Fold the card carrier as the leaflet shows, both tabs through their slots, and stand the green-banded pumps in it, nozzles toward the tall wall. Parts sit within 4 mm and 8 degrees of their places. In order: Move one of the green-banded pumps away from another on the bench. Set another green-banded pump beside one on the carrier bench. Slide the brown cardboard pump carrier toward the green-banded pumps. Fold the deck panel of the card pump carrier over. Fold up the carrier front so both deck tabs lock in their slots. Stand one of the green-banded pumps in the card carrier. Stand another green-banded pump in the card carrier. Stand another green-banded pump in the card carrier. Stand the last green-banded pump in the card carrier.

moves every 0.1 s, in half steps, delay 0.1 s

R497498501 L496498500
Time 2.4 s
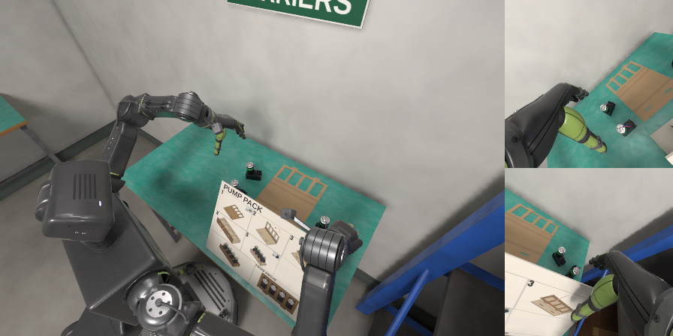C549 R545656312500600499574500568096t515488623i521606624m504606625r487607622l472604602e513662245 L476642398500600501426500432096t515512623i521394624m504394625r487393622l472396602e393618418

R497494501 L496494500
R496486500e500488500 L497486501e503488499
R496472498e499476497 L498474499e503476499
R498462499e499464497 L498464499e500464500
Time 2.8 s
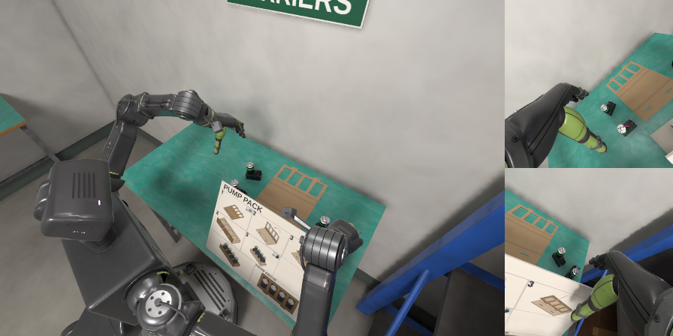C549 R545654312500600499574501568096t515488623i521606624m504606625r487607622l472604602e513661245 L476640398500600501426500432096t515512623i521394624m504394625r487393622l472396602e393617418

R497454501e501458503 L496454500e501458498
R496444500e503454508 L496444500e502454496
R496448500e503456504 L496450500e502456496
R497456501e500460500 L497458501e503460499
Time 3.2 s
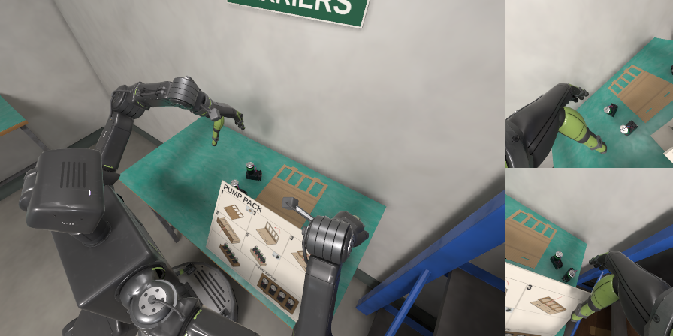C549 R545644312500600499574501568096t515488623i521606624m504606625r487607622l472604602e513652246 L476629398500600500426500432096t515512623i521394624m504394625r487393622l472396602e393608418

R497458501e500462500 L497460501e502460501
R497456501e500460500 L498456499e502458501
R496456500e499456497 L496456500e500456500
R496456500e499456497 L496456500e500458500
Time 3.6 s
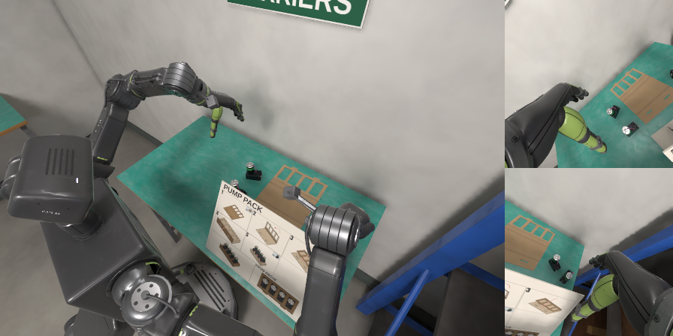C549 R545635312500600499574501568096t515488623i521606624m504606625r487607622l472604602e513643246 L476620398500600501426500432096t515512623i521394624m504394625r487393622l472396602e393599418

R496454500e500458500 L496456500e501458498
R497458501e500462500 L496460498e503460499
R498456499e500460500 L498456499e503460499
R498456499e500460500 L497456501e502460501
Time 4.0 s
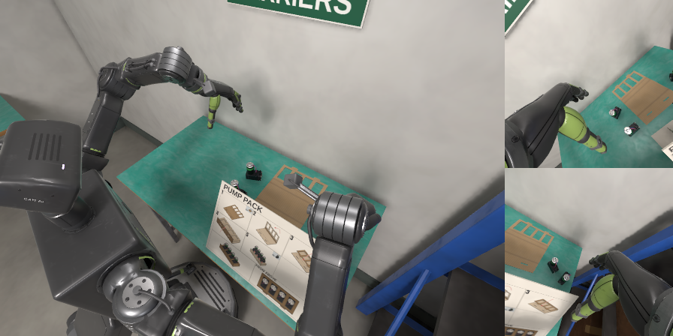C549 R545626312500600499574501568096t515488623i521606624m504606625r487607622l472604602e513633246 L476612398500600501426500432096t515512623i521394624m504394625r487393622l472396602e393590418

R496456500e500458500 L496458500e500458500
R495456502e500460500 L496458500e500460500
R496458500e500462500 L496458500e502462501
R496460498e499462497 L496460500e502462501
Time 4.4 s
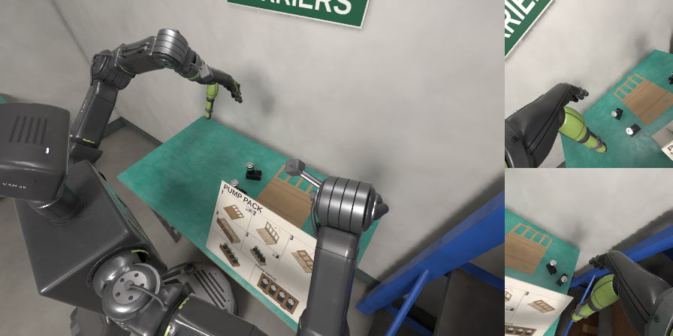C549 R545617312500600499574501568096t515488623i521606624m504606625r487607622l472604602e513624246 L476602398500600501426500432096t515512623i521394624m504394625r487393622l472396602e393581418

R496466500e496464494 L497468501e501464503
R497476501e497472492 L497478501e501472503
hold
hold
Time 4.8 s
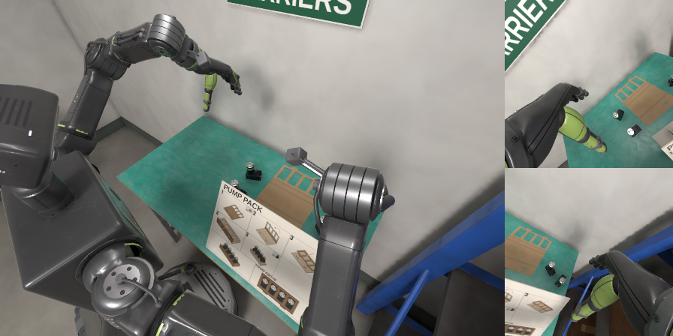C549 R545611312500600500574500568096t515488623i521606624m504606625r487607622l472604602e513617245 L476597398500600501426500432096t515512623i521394624m504394625r487393622l472396602e393573418

hold
hold
hold
R496496500 L496496500 E501501
E516506
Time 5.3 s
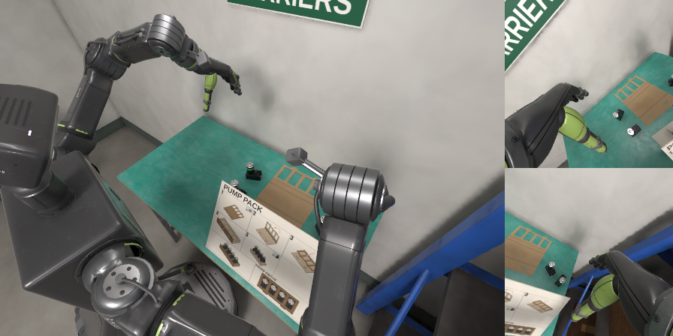C549 R545611312500600499574501568096t515488623i521606624m504606625r487607622l472604602e513616244 L476597398500600501426500432096t515512623i521394624m504394625r487393622l472396602e393573418

E540516
E562525
E567527
E549520
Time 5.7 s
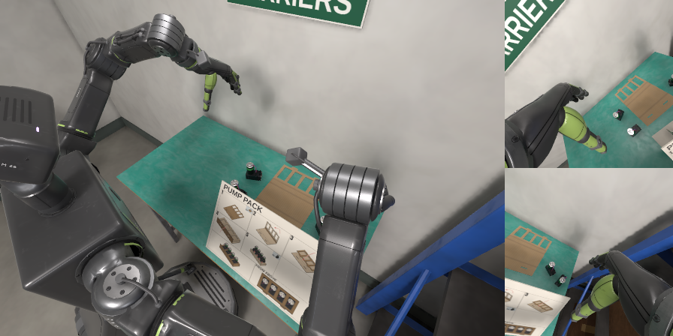C549 R545611312500600499574501568096t515488623i521606624m504606625r487607622l472604602e513616244 L476597398500600501426500432096t515512623i521394624m504394625r487393622l472396602e393573418

hold
hold
hold
hold
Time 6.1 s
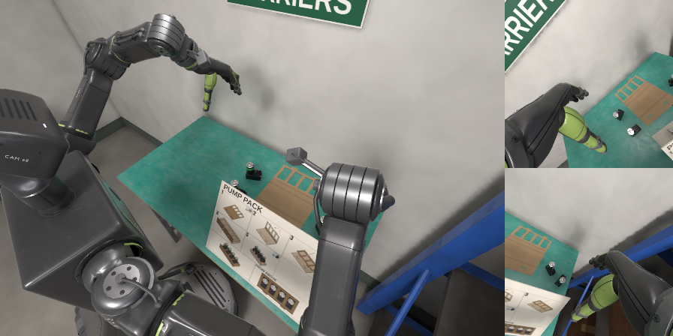C549 R545611312500600499574501568096t515488623i521606624m504606625r487607622l472604602e513616244 L476597398500600501426500432096t515512623i521394624m504394625r487393622l472396602e393573418

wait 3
Lr500501500
Li501500500m501500500r500518501l500505503
Li502500500r500547490l503533506
Lm502500500r502563461l507560489
Li502500500r503546449l507558460
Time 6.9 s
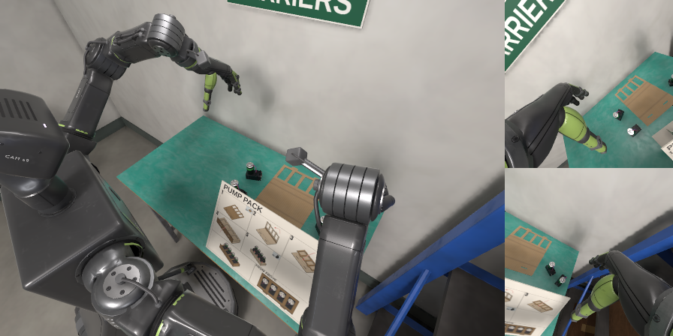C549 R545611312500600499574501568096t515488623i521606624m504606625r487607622l472604602e513616244 L476597398500600501426500432096t515512623i522395624m505394625r487414622l472405607e393573418

Lr502520460l503531454
Ll501507468
Ll500500491
L496500499t500496501i500506501m500505500r500500494l500500496
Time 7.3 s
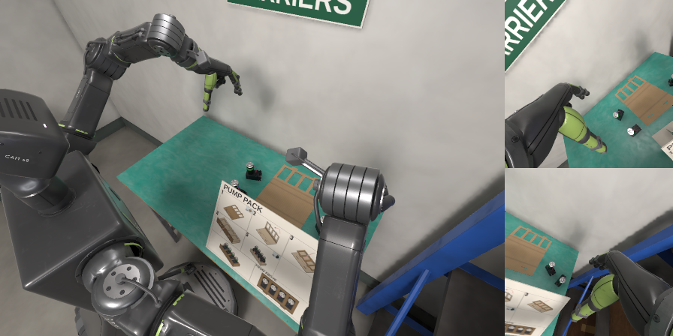C549 R545611312500600499574501568096t515488623i521606624m504606625r487607622l472604602e513616244 L476597398500600501426500432096t515512623i524395624m506394625r490460572l478461564e393573418

L496522499500504500500t500488501i500515501m500512500
L496548502500508500500t500489501i500514501m500512500
L494574503500514500500t500487500i500511500m500512500
L493592505499522499500t500488500i500511500m500512500
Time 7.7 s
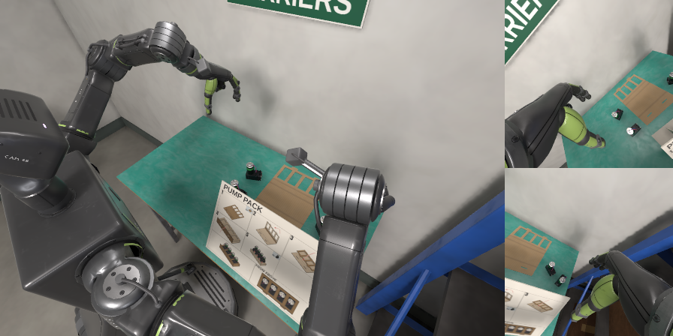C549 R545611312500600499574501568096t515488623i521606624m504606625r487607622l472604602e513616244 L476602398500600501424500435082t515502624i524408626m506404625r490460566l478461560e392576420

L493602502499526499500t500487500i500511500m500512500e480558536
L493604502500528500500t500487500i500511500m500512500e480556531
L494600500500532500500t500496500i500500499m500501500e480560528
L494604500500534500500t500489499i500504499m500504499r500499498l501499498e478566526
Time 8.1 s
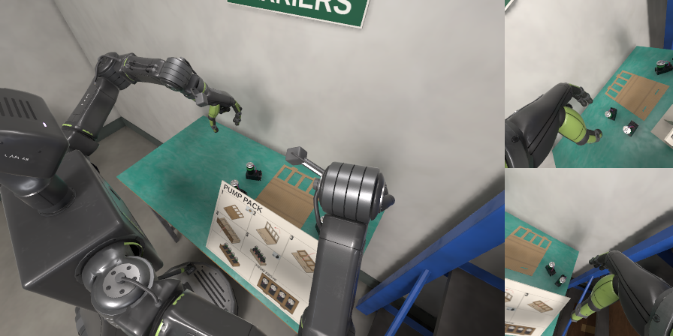C549 R545611312500600499574501568096t515488623i521606624m504606625r487607622l472604602e513616244 L475623399500600501414500450054t515488624i524420626m506418625r490460566l478461560e388588428

L494602500499534499500t500497500i500502500m500504500r500499500l501500500e478568524
L494600500499534499500m500505500r500500501e481562518
L493602502500534500500t500497500i500502500m500502500r500500501
L494602503500534500500t500501500i500501500m500501500
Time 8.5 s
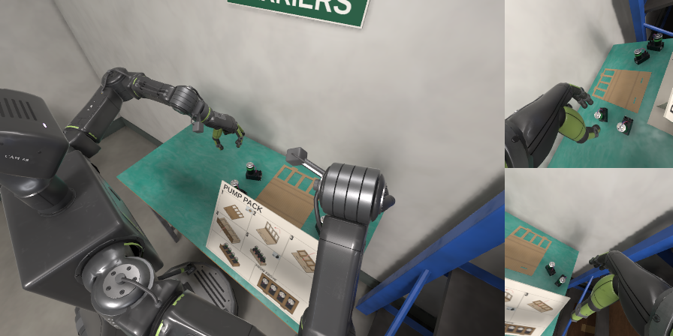C549 R545611312500600499574501568096t515488623i521606624m504606625r487607622l472604602e513616244 L475646399500600500403500474044t515482624i524423625m506423625r490460566l479461559e384602433

L494602500499532499500
L496602502499530499500
L496600502500526497500e494550500
L493596502501524499500e500544497
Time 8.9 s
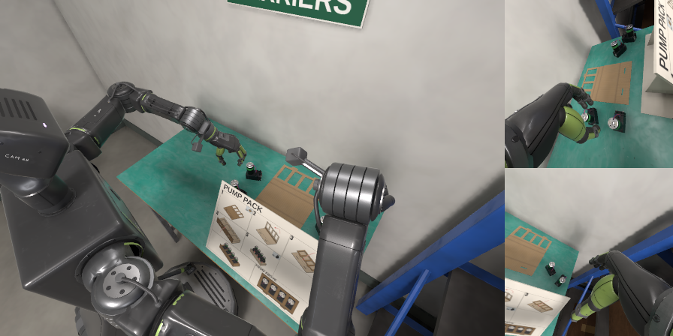C549 R545611312500600499574501568096t515488623i521606624m504606625r487607622l472604602e513616244 L474669399500600500400500498043t515482624i524424625m506424625r490460566l479461560e381615434

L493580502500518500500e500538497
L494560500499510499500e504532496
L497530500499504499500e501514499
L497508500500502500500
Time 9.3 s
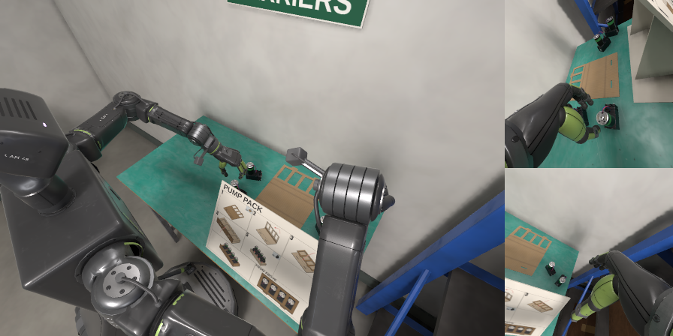C549 R545611312500600499574501568096t515488623i521606624m504606625r487607622l472604602e512616244 L473687399500600500401500512043t515482624i524424625m506424625r490460566l479461560e380623434

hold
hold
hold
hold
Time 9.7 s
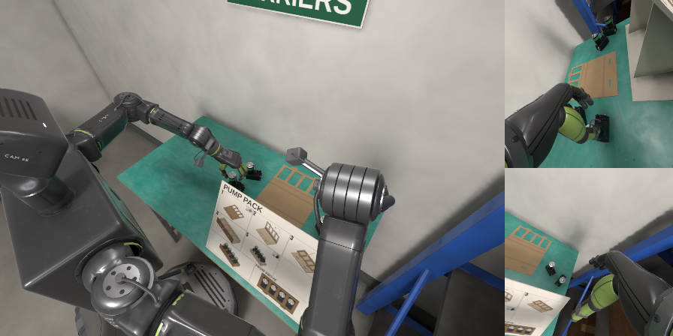C549 R545611312500600499574501568096t515488623i521606624m504606625r487607622l472604602e513616244 L473689399500600500401500513043t515482624i524424625m506424625r490460566l479461560e380624434

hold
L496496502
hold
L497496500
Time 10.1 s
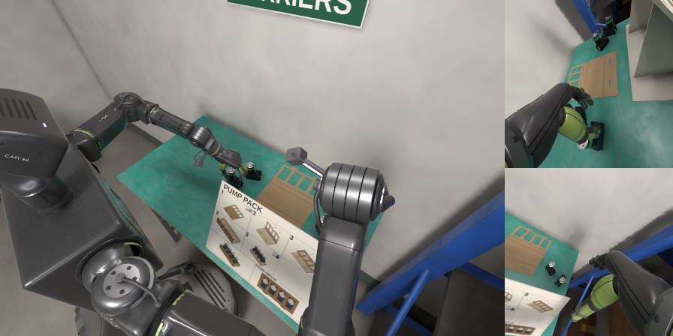C549 R545611312500600499574501568096t515488623i521606624m504606625r487607622l472604602e513616244 L473689399500600500401500513043t515482624i524424625m506424625r490460566l479461560e380624434

hold
hold
L491490519
L483484542
L477490566
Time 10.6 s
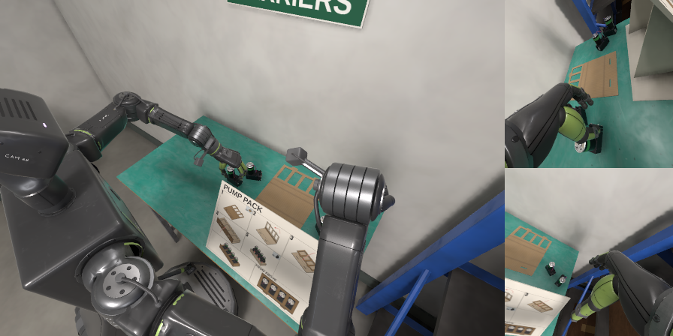C549 R545611312500600499574501568096t515488623i521606624m504606625r487607622l472604602e513616244 L473688401500600500401500513043t515482624i524424625m506424625r490460566l479461560e379623434

L475502577
L479510567
L484512547
L491508524
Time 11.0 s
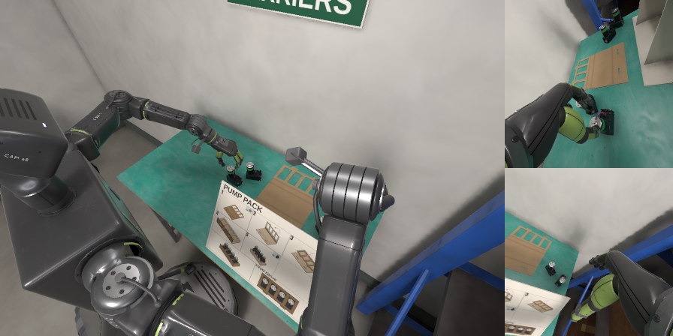C549 R545611312500600499574501568096t515488623i521606624m504606625r487607622l472604602e513616244 L469688415500600500401500513043t515482624i524424625m506424625r490460566l479461560e372622435

L496502507
hold
hold
hold
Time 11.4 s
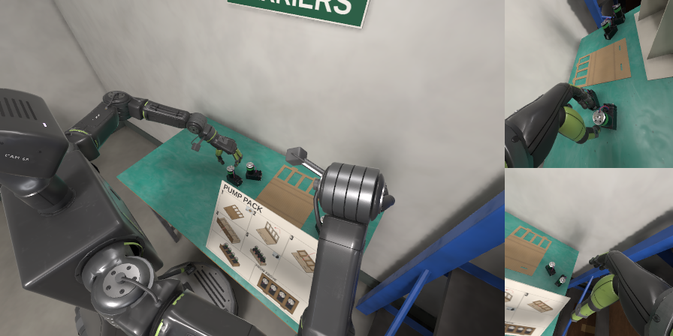C549 R545611312500600499574501568096t515488623i521606624m504606625r487607622l472604602e513616244 L468689419500600500401500513043t515482624i524424625m506424625r490460566l479461560e370623435

hold
L499516499
L500534500
L497542500
L497542500t500495500i500505500m500505500e508516497
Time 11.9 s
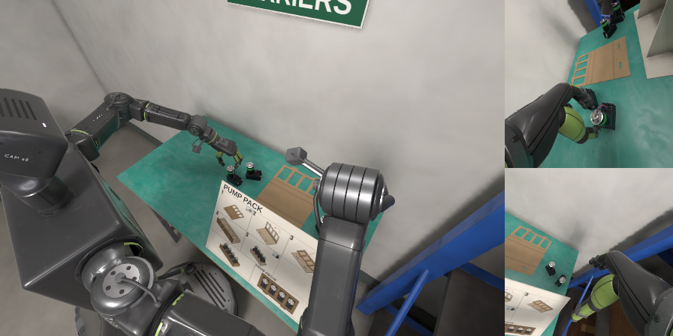C549 R545611312500600499574501568096t515488623i521606624m504606625r487607622l472604602e513616244 L468693419500600500401500513043t515482624i524424625m506424625r490460566l479461560e371624435

L497532500e507508498
L497520500i500505500m500505500
L497508500t500496500i500505500m500505500
L499502499t500497500i500505500m500505500
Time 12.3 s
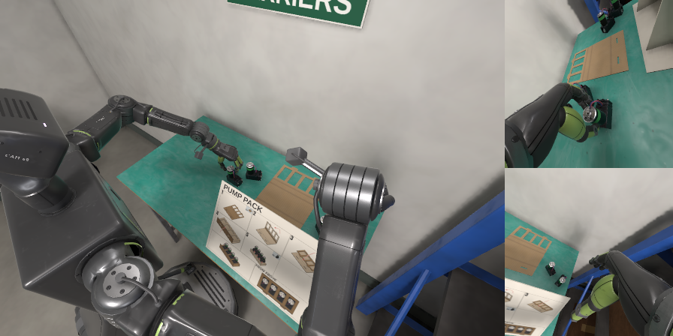C549 R545611312500600499574501568096t515488623i521606624m504606625r487607622l472604602e513616244 L468700419500600500401500513034t515478624i524429625m506428625r490460566l479461560e372627434

L499498499t500497500i500505500m500505500
Lt500496500i500499500m500505500
Lt500496499i500502499m500501499
L496494502t501486497i499507498m500505498r500500498l500499498
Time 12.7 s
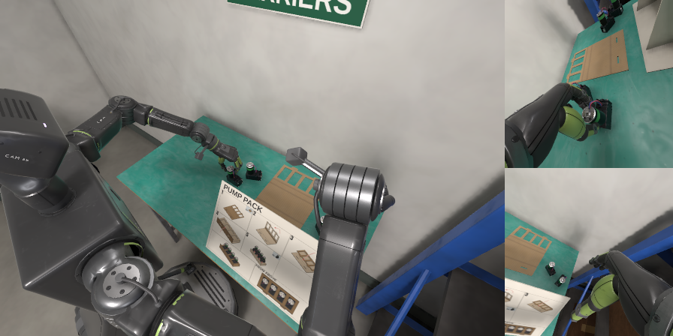C549 R545611312500600499574501568096t515488623i521606624m504606625r487607622l472604602e513616244 L468701419500600500401500513029t515476625i524432626m506433626r490460566l479461560e373627434

L493472502500504500500t501482495i499511497m500508496r500500497l501500497
L487446505500508497500
L469430515500516497500t502482495m500509497r500500497l501500497
L445426528500524500500t502481494i498511497r500500497
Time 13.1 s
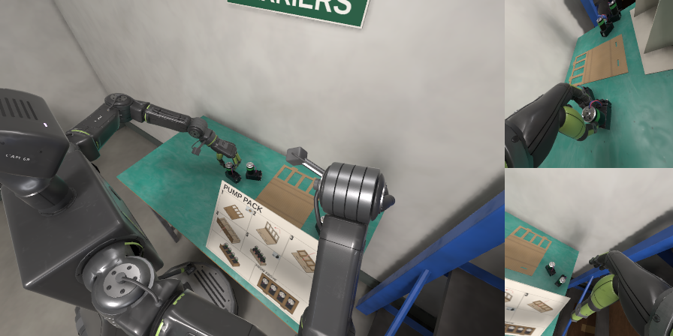C549 R545611312500600499574501568096t515488623i521606624m504606625r487607622l472604602e513616244 L466694420500600500401500517026t515474624i524433625m506433625r490460563l479461557e370625435

L427434538500532500500t502478493i498512497m500511496l500500498
L417448543500536500500t502477493i498513497r500500497l500500498
L411462546500540500500i498513496l500500498
L409470549497542500500r500499497l500499498
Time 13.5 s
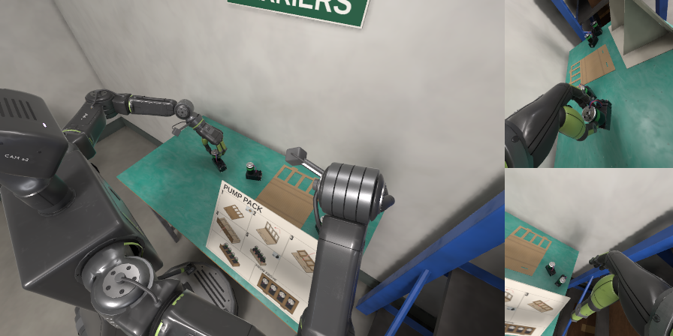C549 R545611312500600499574501568096t515488623i521606624m504606625r487607622l472604602e513616244 L451681428500600501408500540025t515474624i524433625m507433625r490460560l479461554e356620435

L409476549497544500500e456492492
L406480549500544500500
L406484549500544500500t503477493r500499498l500499498
L406488549500542500500
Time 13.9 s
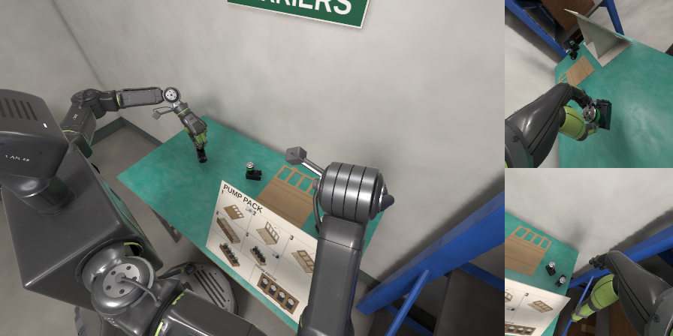C549 R545611312500600499574501568096t515488623i521606624m504606625r487607622l472604602e513617245 L431677439501600500426500567025t515474624i524433625m507434625r490459558l479460553e345619433

L404492551500540500500
L404496551500538503500r499498499l500499500
L406502549500534503500
L410506548500530503500e490492496
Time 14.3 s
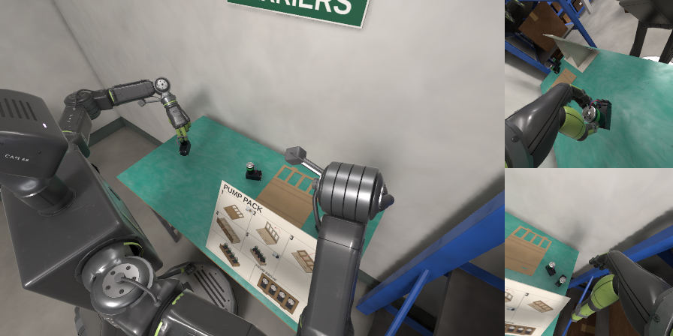C549 R545611312500600499574501568096t515488623i521606624m504606625r487607622l472604602e513617245 L411675450501600500448500586025t515474624i524433625m507434625r490458556l478458551e340619431

L427506538500522500500
L446506526500514500500
L471504511500508503500
L489500503
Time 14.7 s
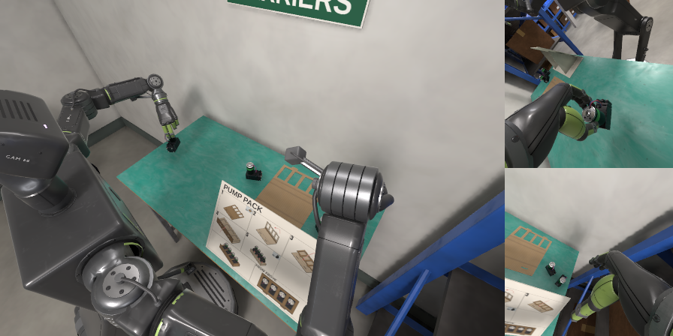C549 R545611312500600499574501568096t515488623i521606624m504606625r487607622l472604602e513617245 L397677458501600500461501592025t515474624i524433625m507434625r490457556l478458551e338619431

hold
hold
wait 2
L500498497
L501498496
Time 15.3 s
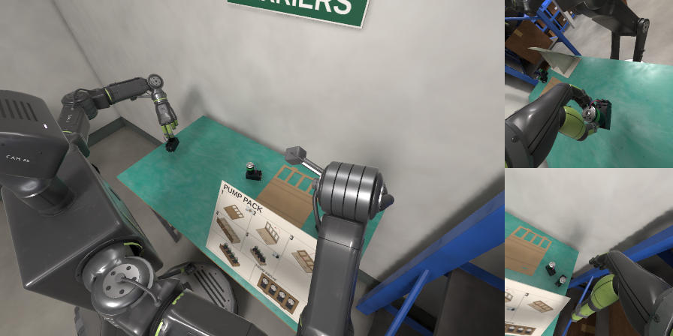C549 R545611312500600499574501568096t515488623i521606624m504606625r487607622l472604602e513617245 L397677458500600500462500592025t515474624i524433625m507434625r490457556l478458551e338619431

hold
hold
hold
L499522499
L499550499t504477492
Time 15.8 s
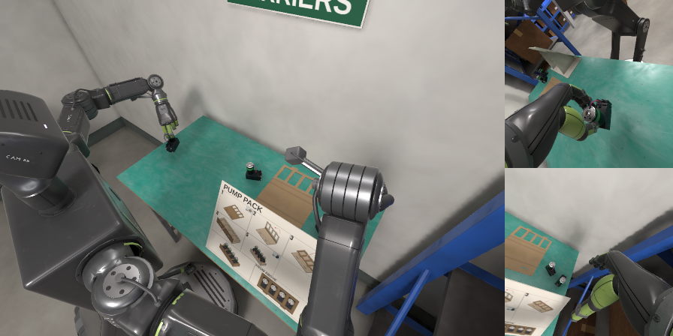C549 R545611312500600499574501568096t515488623i521606624m504606625r487607622l472604602e513617245 L397678458500600500462500592025t515474624i524433625m507434625r490457556l478458551e338619431

L499570499
L500574500
L499564499
L499548499
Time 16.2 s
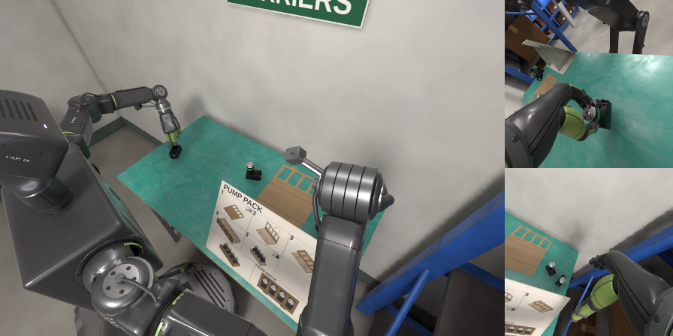C549 R545611312500600499574501568096t515488623i521606624m504606625r487607622l472604602e513617245 L397692458500600500462500592025t517474624i524433625m507434625r490457556l478458551e341624431

L499532499
L500522497t501483495i498510497m499508497
L500512497t500494499i499503499m500503499
Lt500501500i500499500m500499500
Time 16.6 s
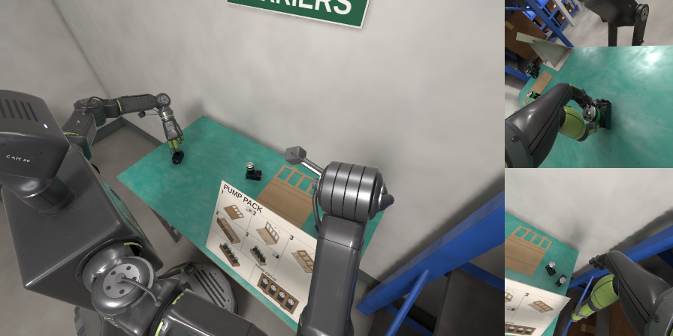C549 R545611312500600499574501568096t515488623i521606624m504606625r487607622l472604602e513617245 L397701458500600500462500592025t517474624i524433625m506434625r490457556l478458551e343627432

Lt500503500i500497500m501496500
Lt500504500i500495500m500495500
Lt500508500i500491500m500490500r500502504l501502503
Lt499506500i500494500m500493500r500501503l500501503
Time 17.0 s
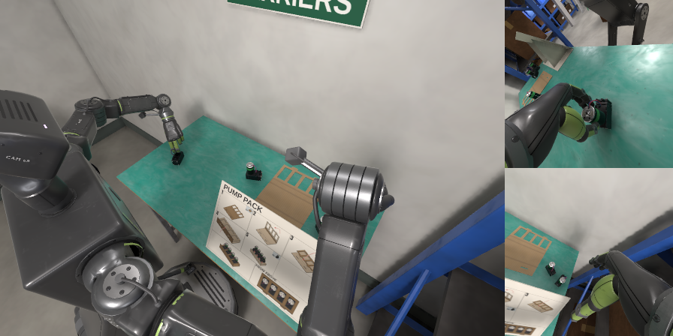C549 R545611312500600499574501568096t515488623i521606624m504606625r487607622l472604602e513617245 L397701458500600500462500592032t516477624i524430625m507430625r490457556l478458551e343627432

Lr500502507l501502505
Lr500500504l500501503
Lr500500504l500500502
Lr500500502l500500502
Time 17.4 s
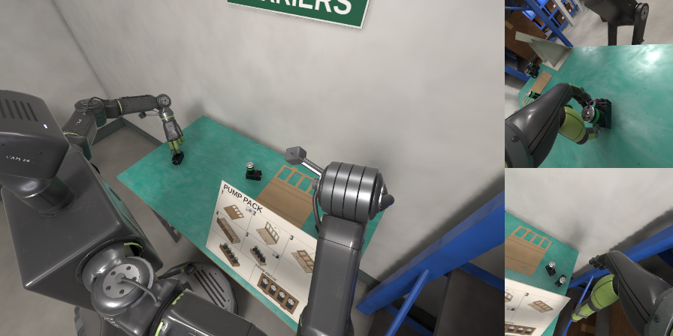C549 R545611312500600499574501568096t515488623i521606624m504606625r487607622l472604602e513617245 L397701458500600500462500592044t515483624i524424625m507423625r490459562l478460556e343627432

Lr500500502
L499494499r500500502
L499480499r500500502l501500501
L500462497r500501501l501500501
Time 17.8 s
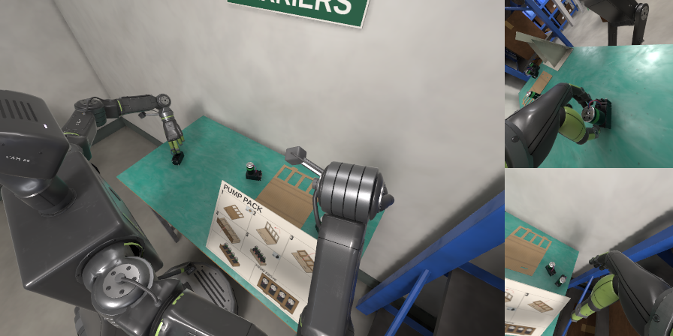C549 R545611312500600499574501568096t515488623i521606624m504606625r487607622l472604602e513617245 L397701458500600500462500592044t515483624i524424625m507423625r490459565l478460558e343627432

L500446497r500501501
L497438497l500501501e490474499
L499446499
L501460499
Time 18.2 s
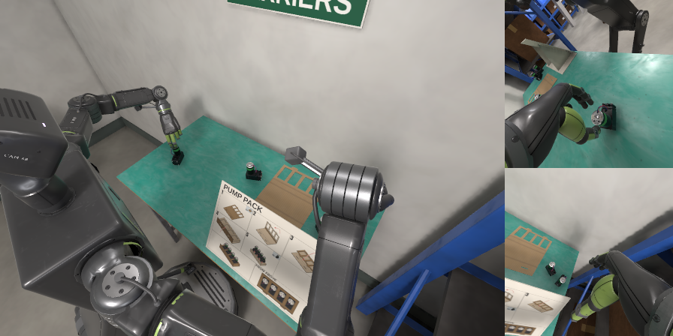C549 R545611312500600499574501568096t515488623i521606624m504606625r487607622l472604602e513616244 L397689458500600500462500592044t515483624i524424625m507423625r490460566l479461559e340623431

L500480497
L499490499
hold
hold
L517480491500488500500
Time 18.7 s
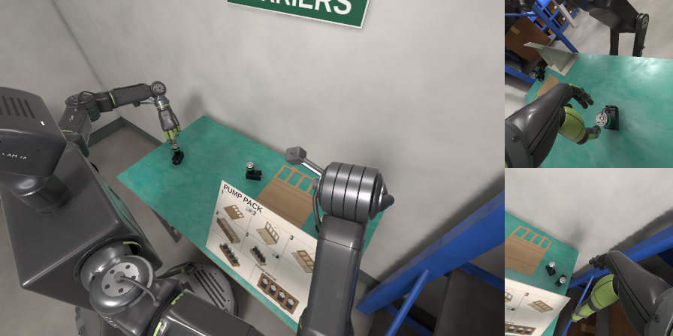C549 R545611312500600499574501568096t515488623i521606624m504606625r487607622l472604602e512616244 L397686458500600500462500592044t515483624i524424625m507423625r490460566l478461559e340621431

L538464483500476500500
L563458473500462500500
L582464467500448500500
L591474464500438500500
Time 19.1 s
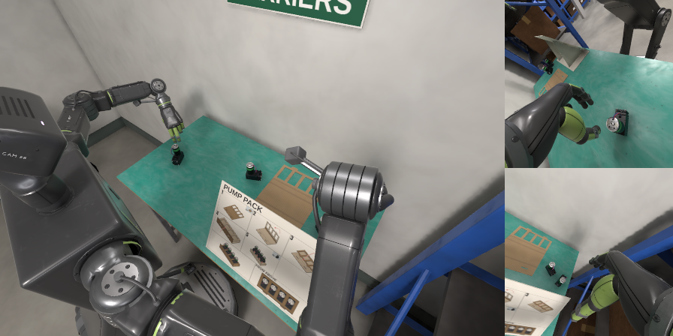C549 R545611312500600499574501568096t515488623i521606624m504606625r487607622l472604602e512616244 L405680455500600500447500585044t515483624i524424625m507423625r490460566l478461559e338620431

L591482467500432500500
L588488467500428500500e497492500
L582494467501430499500e507490504
L577498470501432499500e512490505
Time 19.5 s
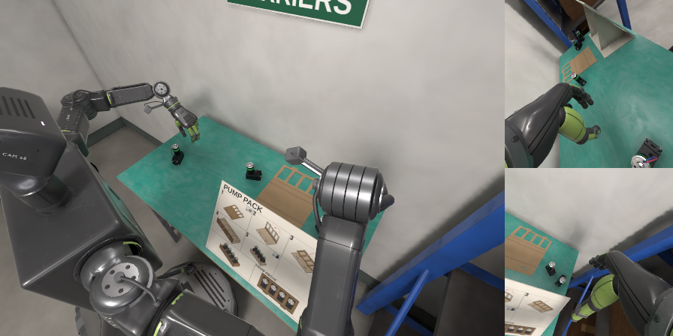C549 R545611312500600499574501568096t515488623i521606624m504606625r487607622l472604602e512616244 L425676448499600500413499549044t515483624i524424625m507423625r490460566l478461559e338619431

L572500472501434499500
L570502472501438499500
L565504473500440500500
L567506475500438500500e556512513
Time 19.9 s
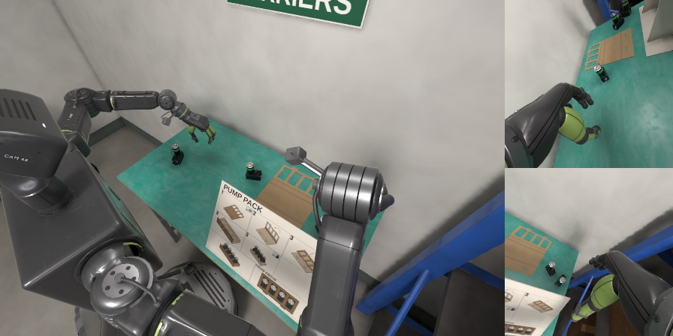C549 R545611312500600499574501568096t515488623i521606624m504606625r487607622l472604602e513616245 L441676442499600500400499503044t515483624i524424625m507423625r490460566l478461559e342617432

L571506473500434500500e570534513
L574508473501432499500
L578510471501430499500
L582514470501428499500
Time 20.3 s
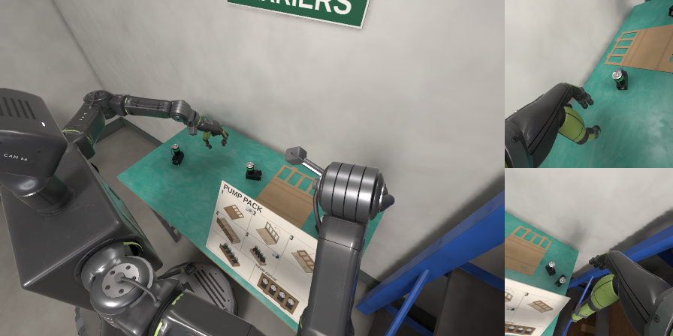C549 R545611312500600499574501568096t515488623i521606624m504606625r487607622l472604602e513616244 L456678436499600500410499457044t515483624i524424625m507423625r490460566l478461559e358622435

L586518468501428499500
L589524468500432500500
L589530468501438501500e647524453
L579532470501448501500e627522445
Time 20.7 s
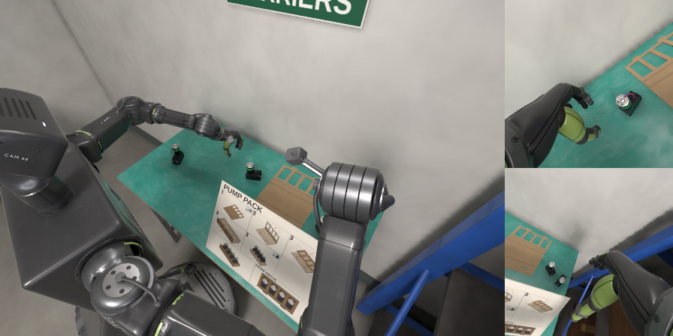C549 R545611312500600499574501568096t515488623i521606624m504606625r487607622l472604602e513616244 L476682429500600499443500418044t515483624i524424625m507423625r490460566l478461559e386628432

L558530475500464500500e591518451
L533522484501478499500
L510510495501490499500
hold
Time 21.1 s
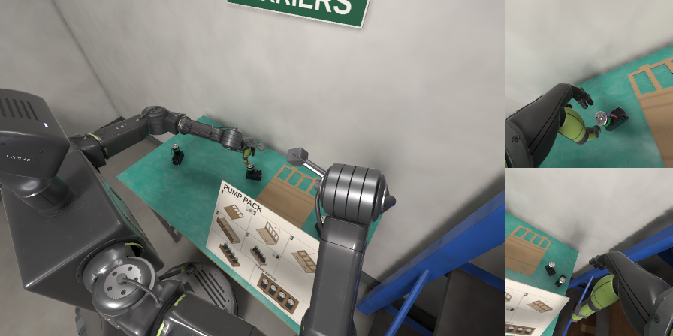C549 R545611312500600499574501568096t515488623i521606624m504606625r487607622l472604602e513616244 L490689423500600500469500405044t515483624i524424625m507423625r490460566l478461559e407632422

hold
hold
hold
hold
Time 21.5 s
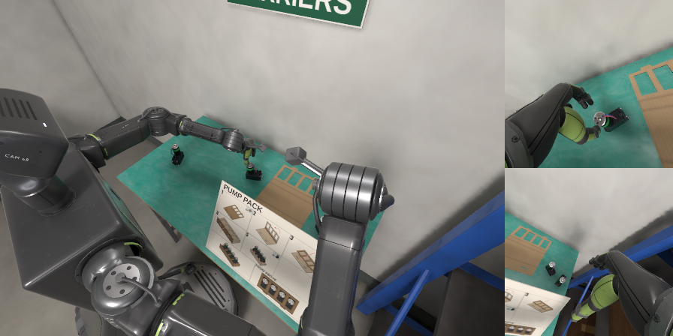C549 R545611312500600499574501568096t515488623i521606624m504606625r487607622l472604602e513616244 L490689423500600500470500404044t515483624i524424625m507423625r490460566l478461559e407632422

L499496501
hold
hold
hold
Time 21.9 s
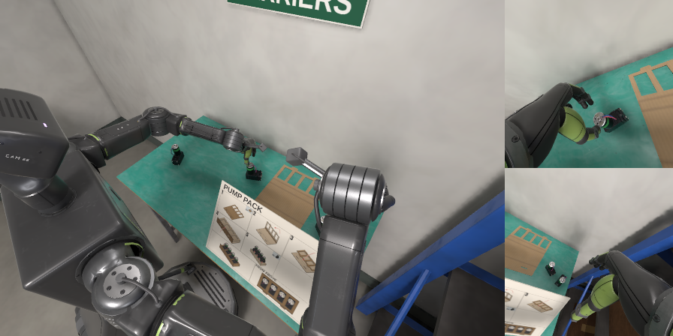C549 R545611312500600499574501568096t515488623i521606624m504606625r487607622l472604602e513616244 L490689423500600500470500405044t515483624i524424625m507423625r490460566l478461559e407632422

L497516497
L497534494
L496544496
L496542499t500495500i499505500m500505500
